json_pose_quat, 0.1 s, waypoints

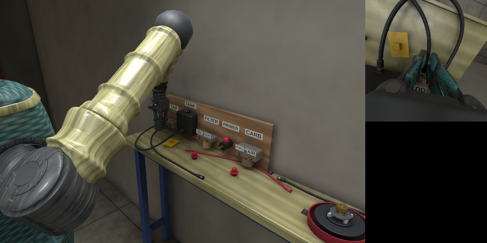R 825 109 74, -1 0 -100, 25 97 0, 12. Camera -135 -634 565, 79 50 -36, 53 -85 -2
{"arm": {"position": [0.825, 0.109, 0.074], "rotation": [0.004, -0.127, -0.992, 0.001], "gripper": 0.012}}

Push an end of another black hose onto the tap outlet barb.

{"arm": {"position": [0.834, 0.108, 0.074], "rotation": [0.003, -0.124, -0.992, 0.001], "gripper": 0.000}}
